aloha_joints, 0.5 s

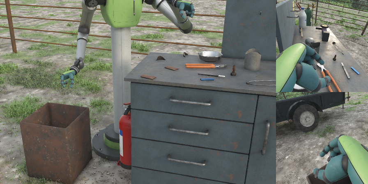R joints -45 2 18 98 87 25 -4, 223 -466 687, 77 -11 -63, 3 -98 21, 19, tips 15 23 125, 15 70 126, 7 43 74, -10 41 65, -22 39 59. L joints 41 34 -26 129 5 -101 99, 577 229 1156, 69 -30 -66, -53 -83 -17, 18, tips 15 -23 124, 15 -70 125, 7 -43 74, -10 -40 66, -21 -39 59. Camera 2200 -747 1409, -86 35 -37, 37 93 0
[0.715, 0.596, -0.461, 2.244, 0.089, -1.758, 1.736, 0.19, 0.015, -0.023, 0.124, 0.015, -0.070, 0.125, 0.007, -0.043, 0.074, -0.010, -0.040, 0.066, -0.021, -0.039, 0.059, -0.778, 0.034, 0.318, 1.706, 1.511, 0.435, -0.063, 0.20, 0.015, 0.023, 0.125, 0.015, 0.070, 0.126, 0.007, 0.043, 0.074, -0.010, 0.041, 0.065, -0.022, 0.039, 0.059]

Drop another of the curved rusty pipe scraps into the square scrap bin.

[0.727, 0.597, -0.452, 2.228, -0.008, -1.731, 1.792, 0.19, 0.015, -0.023, 0.124, 0.015, -0.069, 0.125, 0.007, -0.043, 0.074, -0.010, -0.040, 0.066, -0.021, -0.039, 0.059, -0.888, 0.270, 0.117, 2.039, 1.928, 0.550, -0.454, 0.19, 0.015, 0.023, 0.125, 0.015, 0.070, 0.126, 0.007, 0.044, 0.073, -0.010, 0.041, 0.065, -0.021, 0.040, 0.059]
